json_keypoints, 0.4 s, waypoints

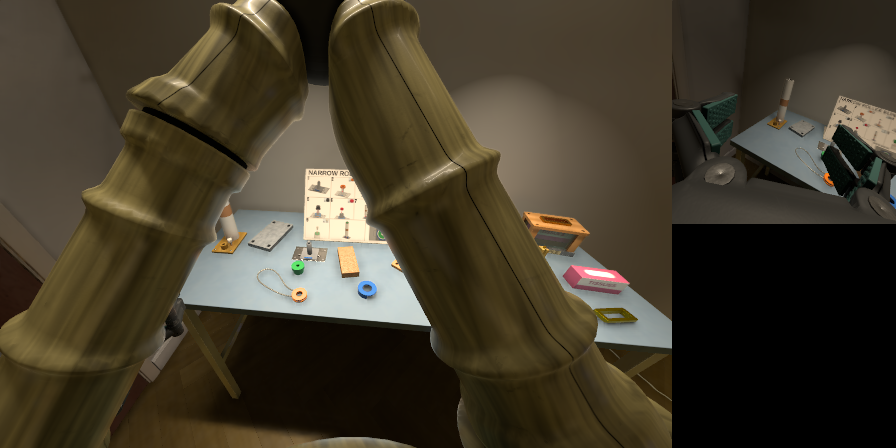R 407 249 318, 99 10 -7, 10 -99 -6, 112. Head -11 34. Camera 137 -17 609, 81 -16 -56, -19 -98 0
{"arm": {"points": [288.1, 237.0, 326.8, 400.6, 314.9, 321.5, 413.7, 183.9, 314.2]}, "head": [-0.191, 0.592]}

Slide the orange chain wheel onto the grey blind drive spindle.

{"arm": {"points": [358.4, 216.8, 335.3, 471.2, 273.0, 281.6, 473.6, 145.4, 315.1]}}
